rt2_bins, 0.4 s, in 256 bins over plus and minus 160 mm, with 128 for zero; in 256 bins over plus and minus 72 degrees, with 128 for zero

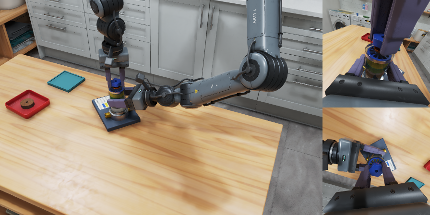R 369 4 168, 0 0 -100, 89 -45 0, 35. L 373 -2 100, 55 -79 -26, -82 -57 0, 61. Base. Camera 802 849 809, -47 -63 -63, -81 59 1

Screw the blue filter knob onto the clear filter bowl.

0 129 128 128 128 129 40 177 128 128 128 128 128 128 107 128 128 128
